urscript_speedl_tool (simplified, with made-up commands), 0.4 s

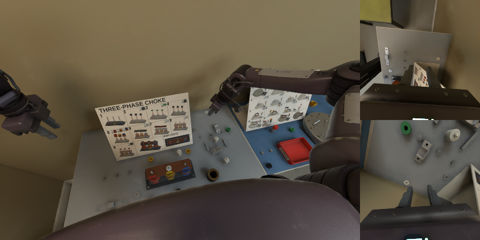R 183 601 477, -20 97 16, -62 0 -78, 36. L -439 402 233, 0 100 0, -24 0 97, 33. Base. Camera 712, 0 82 57, 100 0 0

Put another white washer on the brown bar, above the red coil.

right: speedl(in_tool([-0.075, -0.074, -0.016, 0.20, -0.19, 0.60]), a=5)
right: rq_move(172)
left: speedl(in_tool([0.000, 0.000, 0.000, 0.00, 0.00, 0.00]), a=5)
left: rq_move(179)
set_base([0.000, 0.000, 0.000])
